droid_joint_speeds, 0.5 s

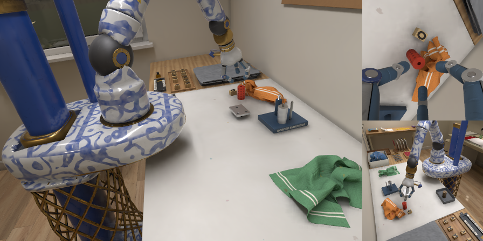R joints -36 35 -1 112 0 8 24, 503 305 115, 35 23 -91, 91 15 39, 50, tips 0 -33 147, 28 17 147, -28 17 146. Torso joints 580. Base. Camera 184 -614 463, 4 87 -49, 98 -12 -13

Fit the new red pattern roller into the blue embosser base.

[0.04, 0.02, 0.03, -0.06, 0.01, 0.07, -0.01, 0.65, 0.000, 0.000, 0.000, 0.000, 0.000, 0.000, 0.000, 0.000, 0.000, 0.000, 0.000, 0.000, 0.000]
